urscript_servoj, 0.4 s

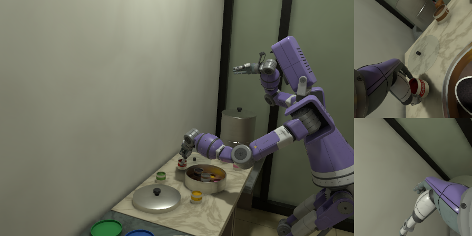R joints 103 53 -25 133 30 -115 138, 501 -290 548, 95 25 -17, 23 -97 -12, 96, tips 15 -12 123, 21 106 124, 4 106 125, -13 107 122. L joints 75 21 -35 65 61 -64 -66, 665 126 56, 35 10 -93, -26 97 0, 28, tips 15 -17 124, 16 -76 125, 6 -44 70, -10 -40 62. Torso joints 428. Base. Camera 98 1574 744, 37 -89 -27, -92 -39 3
servoj([1.7949, 0.9269, -0.4446, 2.3156, 0.5247, -2.0041, 2.4024]) # right
rq_move(0) # right
set_thumb([0.015, -0.012, 0.123]) # right
set_index([0.021, 0.106, 0.124]) # right
set_middle([0.004, 0.106, 0.125]) # right
set_ring([-0.013, 0.107, 0.122]) # right
servoj([1.3165, 0.3734, -0.6138, 1.1296, 1.0714, -1.1131, -1.1489]) # left
rq_move(180) # left
set_thumb([0.015, -0.017, 0.124]) # left
set_index([0.016, -0.076, 0.125]) # left
set_middle([0.006, -0.044, 0.070]) # left
set_ring([-0.010, -0.040, 0.062]) # left
set_torso([0.428])
set_base([0.000, 0.000, 0.0000])

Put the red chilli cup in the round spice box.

servoj([1.7956, 0.9264, -0.4450, 2.3162, 0.5247, -2.0054, 2.4026]) # right
servoj([1.2511, 0.5450, -0.5517, 1.4982, 1.0086, -1.2402, -0.8324]) # left
rq_move(220) # left
set_thumb([0.016, -0.035, 0.121]) # left
set_index([0.017, -0.058, 0.122]) # left
set_middle([0.006, -0.044, 0.066]) # left
set_ring([-0.010, -0.041, 0.058]) # left
